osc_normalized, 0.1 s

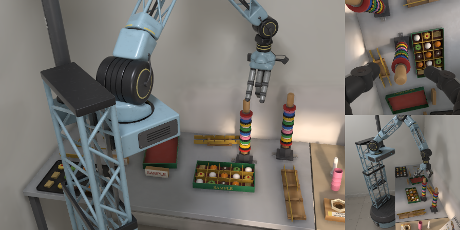R 732 101 1171, 1 0 -100, -83 -56 -1, 69, tips 0 -47 175, 30 125 157, 0 44 177, -30 116 164. Base. Camera -409 -1048 2009, 44 74 -51, 84 -54 -6

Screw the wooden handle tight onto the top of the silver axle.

[0.004, -0.007, 0.003, 0.000, 0.000, 0.000, 0.09, 0.000, 0.000, 0.000, 0.000, 0.000, 0.000, 0.000, 0.003, 0.006, 0.000, 0.000, 0.000, 0.000, 0.000, 0.000]
